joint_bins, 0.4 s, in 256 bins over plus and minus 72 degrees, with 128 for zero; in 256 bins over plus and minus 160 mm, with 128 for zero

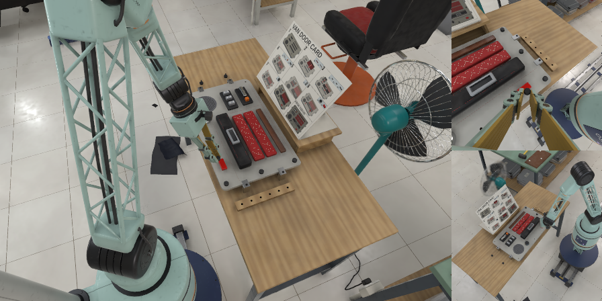R joints 34 20 141 -47 33 144, 314 -356 116, -29 -29 -91, -71 71 0, 18. Torso joints 30. Base. Camera -273 -177 1036, 53 -21 -82, -36 -93 0

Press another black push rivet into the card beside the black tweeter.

128 128 128 128 128 128 11 128 210 127 128
